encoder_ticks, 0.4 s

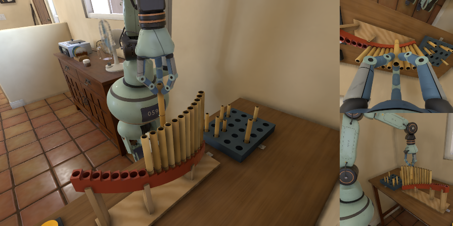R joints 24 6 104 3 63 -106, 388 -166 313, -1 1 -100, 16 99 1, 10, tips 0 -12 146, 11 7 145, -12 6 146. Torso joints 287. Base. Camera 780 -421 520, -69 50 -52, 62 79 -7
2320,2120,3237,2088,2767,842,10,0,-12,146,11,7,145,-12,6,146,287,0,0,2048

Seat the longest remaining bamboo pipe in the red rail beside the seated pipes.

2419,2237,3065,2092,2824,744,0,0,3,137,-8,-2,133,9,-6,132,287,0,0,2048
